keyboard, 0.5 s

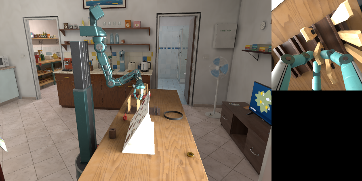R 31 506 1491, -2 99 -17, -39 15 91, 18, tips 0 -16 152, 16 9 153, -15 9 153. Base. Camera 635, 0 28 96, 100 0 0

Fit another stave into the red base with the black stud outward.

> r13 z10 thumb 0 30 -21 index -36 -22 -35 middle 36 -21 -34
